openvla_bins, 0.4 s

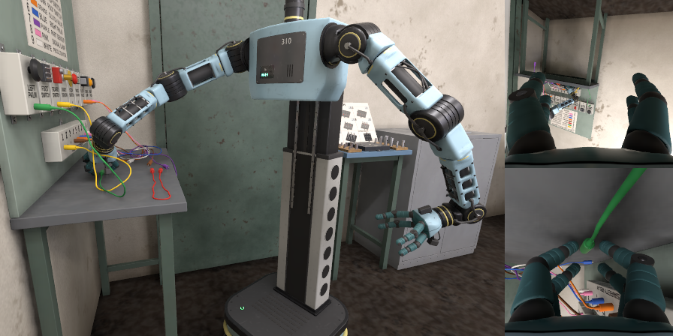R -542 -2 1027, -47 50 73, -80 12 -59, 26, tips 18 -21 131, 19 22 131, -19 21 131, -19 -21 131. L 407 192 846, -93 35 11, 2 36 -93, 112, tips 19 66 131, 19 -66 131, -19 -66 131, -19 66 131. Base. Camera 1101, 2 -97 -24

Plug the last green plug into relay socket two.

128 127 128 128 128 128 0 128 141 123 128 109 121 128 111 122 128 146 121 128 128 128 128 128 128 255 128 128 128 128 128 128 128 128 128 128 128 128 128 128 128
